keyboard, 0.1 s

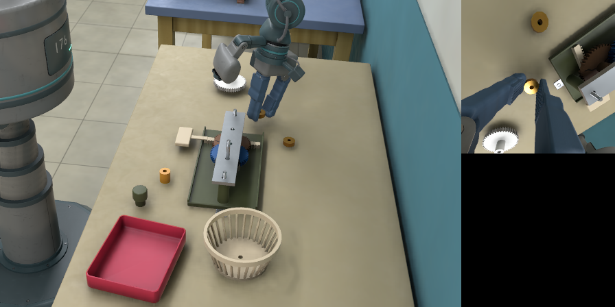R 93 738 1131, -17 98 -11, -82 -20 -53, 24. Camera 771, 3 60 80, 100 -5 0

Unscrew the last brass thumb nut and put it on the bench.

> f2 x24
